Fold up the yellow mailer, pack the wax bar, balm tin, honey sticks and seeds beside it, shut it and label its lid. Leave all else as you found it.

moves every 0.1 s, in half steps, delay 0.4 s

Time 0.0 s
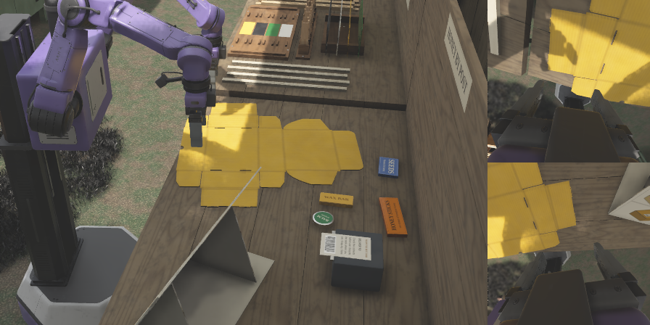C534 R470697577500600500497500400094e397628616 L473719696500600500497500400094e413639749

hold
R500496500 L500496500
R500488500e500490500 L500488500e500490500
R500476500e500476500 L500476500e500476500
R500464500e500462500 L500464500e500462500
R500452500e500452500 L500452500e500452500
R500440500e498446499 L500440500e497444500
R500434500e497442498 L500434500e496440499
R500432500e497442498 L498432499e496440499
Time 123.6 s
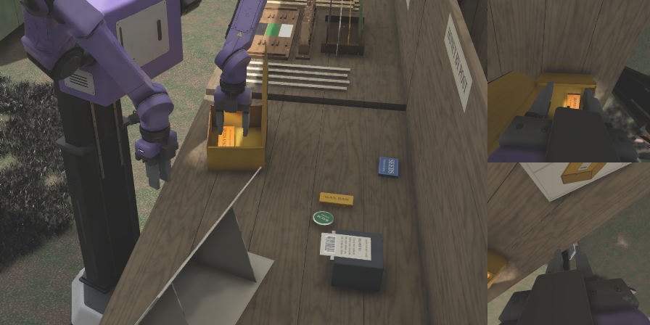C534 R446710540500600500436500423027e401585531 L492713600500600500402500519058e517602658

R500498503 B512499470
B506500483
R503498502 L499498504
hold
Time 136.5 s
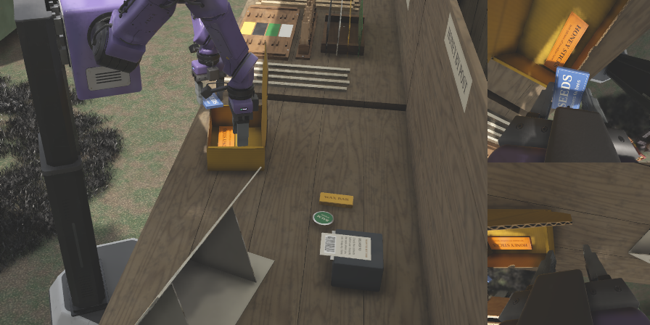C534 R501713591500600500517500402056e467592551 L476719660500600500405500469055e450612718

R643536401498514499500e549586484
R638534408498514499500
R630530415498512499500
R608524431500510497500
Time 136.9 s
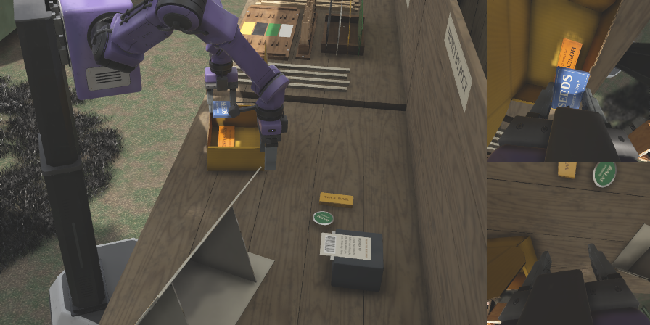C534 R520717573500600500510500401074e471604542 L484721651500600500400500496055e454620713

R585520446500508497500
R554512468 L500500500
R529506484
hold
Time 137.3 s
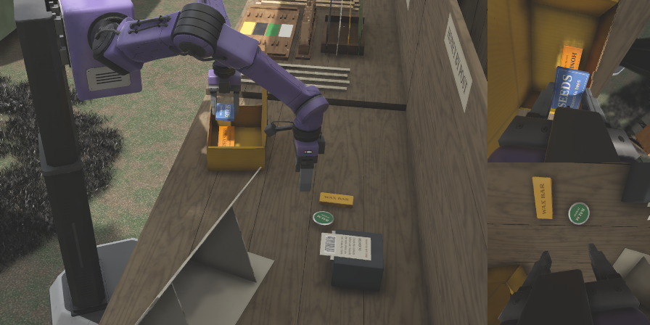C534 R541722559499600500503500400074e479616543 L485721650500600500400500500055e454620713

hold
hold
R500500500
L500508500
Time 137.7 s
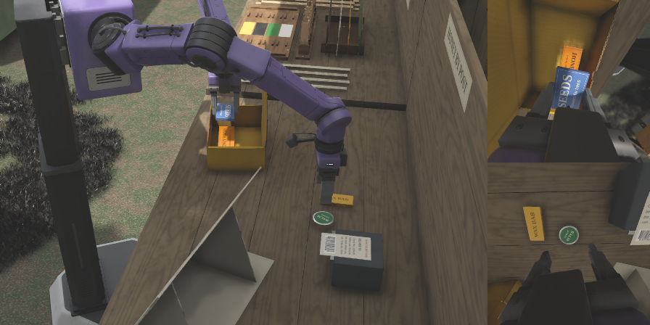C534 R550724554500600500500500400074e482621545 L485721650500600500400500500055e454620713

L502544501
L502586504e517556480
L500606503e518570479
L500604503501500498500e515570479
L499582502
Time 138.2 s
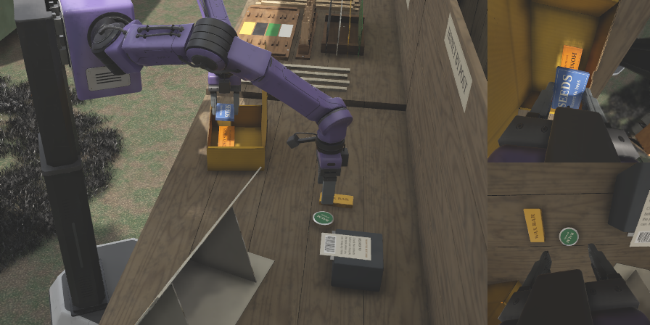C534 R550724554500600500500500400074e482621545 L485723650500600500400500500055e454621713

L499560502
L498536499
L500518500500500500510
L500508500500500500509
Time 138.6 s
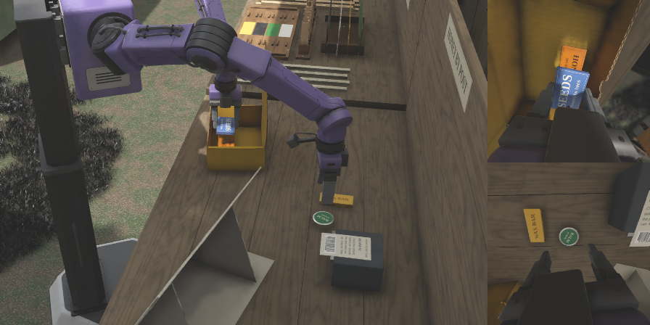C534 R550724554500600500500500400074e482621545 L485737650500600500400500500055e457632709

L500502500
hold
hold
hold
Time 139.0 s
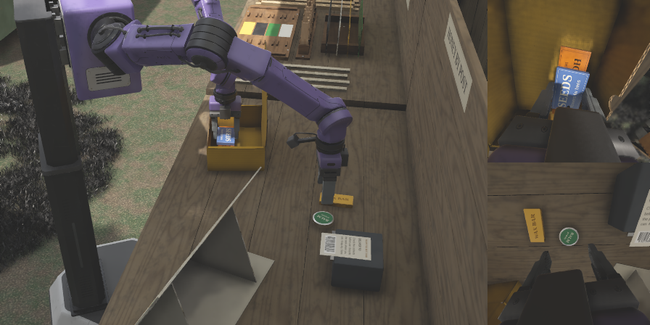C534 R550724554500600500500500400074e482621545 L485743650500600501400500500064e457635708

R500542500502500501500
R502584501
R500610500
R502608501
R500588500
R500564500
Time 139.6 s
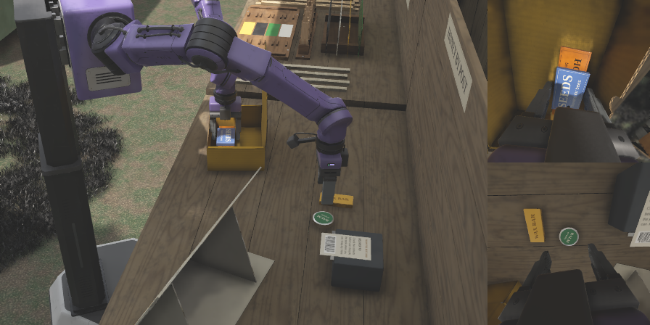C534 R550727554500600500500500400074e484624546 L485744650500600501400500500064e457635708

R500538500
hold
hold
R499502502500500500496
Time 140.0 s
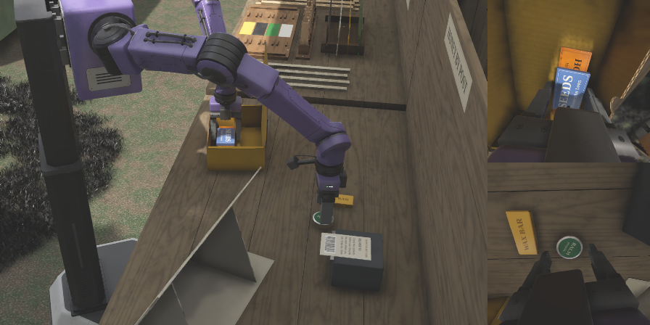C534 R551743554499600500500500400074e488634550 L485744650500600501400500500064e457635708

hold
R497500500500500500496
hold
R498500499500500500496
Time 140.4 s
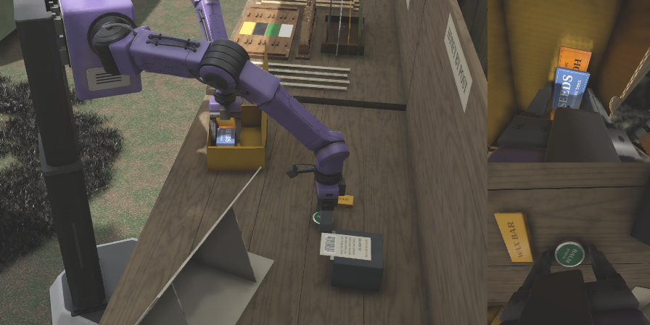C534 R551747554500600500500500400072e488635550 L485744650500600501400500500064e457635708

hold
R500500500500500500496
hold
R500498500500500500496
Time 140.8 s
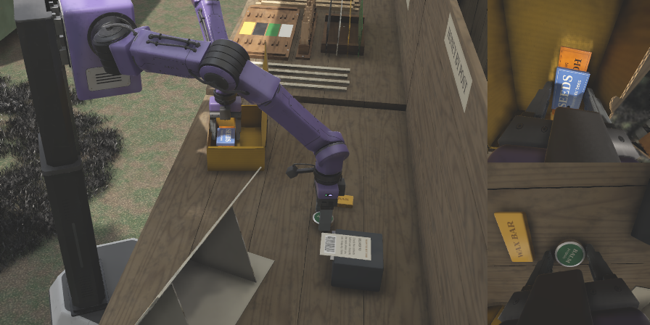C534 R550747554500600500500500400062e488635550 L485744650500600501400500500064e457635708

hold
R500498500500500500496
hold
hold
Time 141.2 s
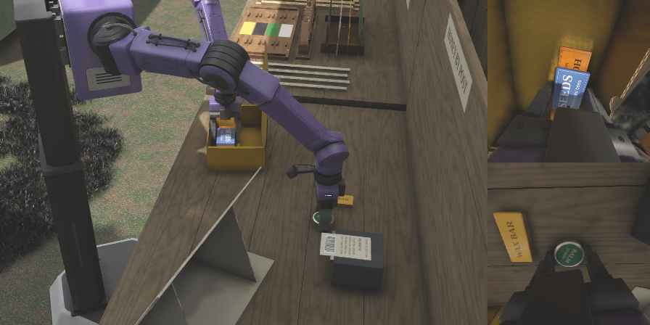C534 R550747554500600501500501400055e488635550 L485744650500600501400500500064e457635708

hold
R494452505e484464481 L500450500
R482408511e469428467 L500400503
R448392534e456398462 L498358509500498500500
R410410555e449394468 L495350524500494500500
R381438574e450398480 L490374560500484500500
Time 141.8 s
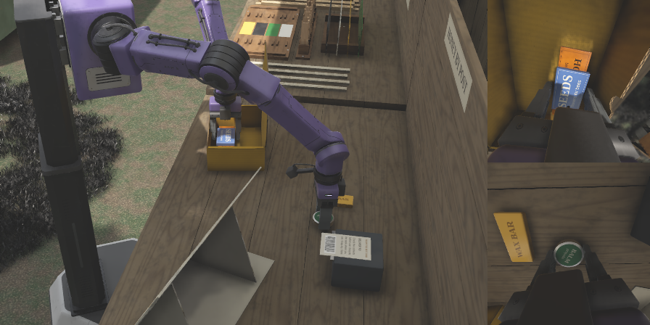C534 R550746554500600501500501400054e488634550 L485743650500600501400500500064e457634708

R367460583e455404497 L489408602500474500500
R360472585e464410515 L487442635500466503500
R357478589e471412533 L484462653500462503500
R356478590e478414551 L483474654499460502500
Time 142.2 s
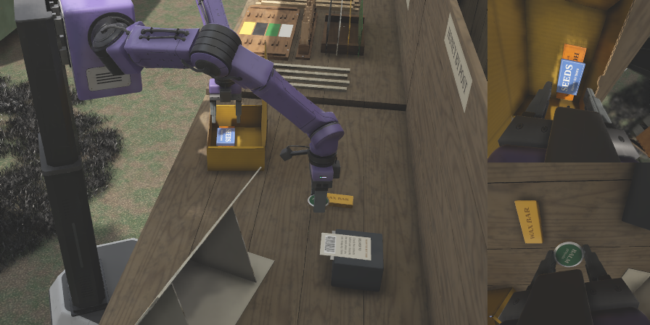C534 R542732559501600500500500400054e481618544 L485723652501600500400501498064e453619715

R358478591e484418568 L483480644500462500500
R369476602e492424588 L485486621500468500500
R387476616e497434608 L488490593502476501500
R411476633e504448620 L493494560
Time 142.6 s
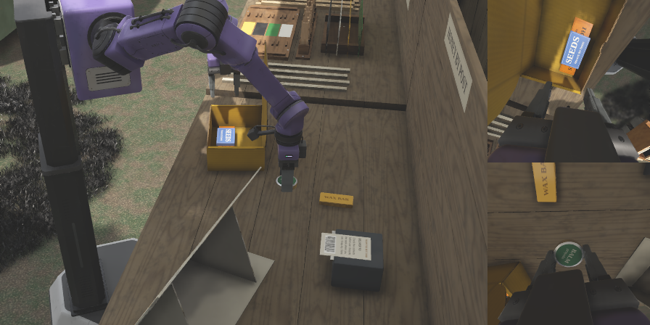C534 R521727572501600500501500400054e476604548 L483713672500600500402500481064e444611732

R430478645e506462624 L497498530502492501500
R449480656e508478620
R465484661e508492613
R483490664e514508605
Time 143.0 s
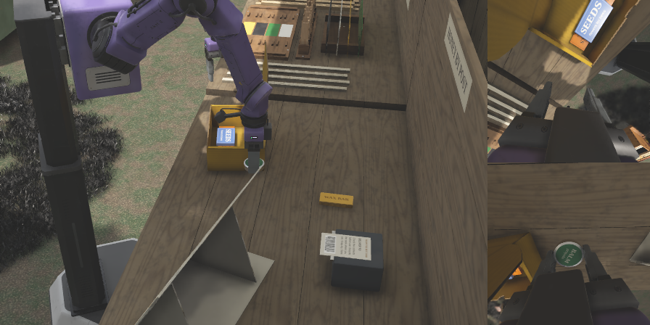C534 R502723589501600500500500400054e475593564 L481711690501600500406500465064e435608743

R502496666e520524597
R517502669e525536593
R525504668e526546589 L500500500
R527506662e524550585
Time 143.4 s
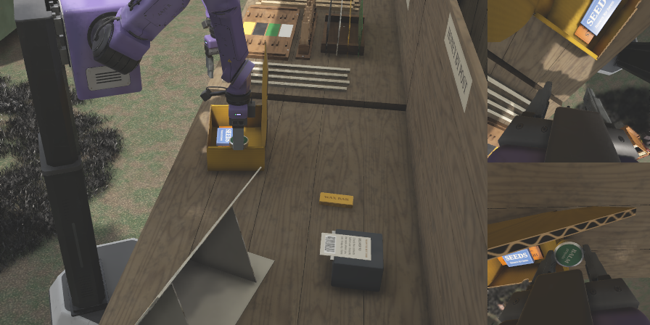C534 R494720612500600500500500400054e476590583 L481711692500600500407500463064e434608744

R527506649
R522504625
R517504597
R511502563
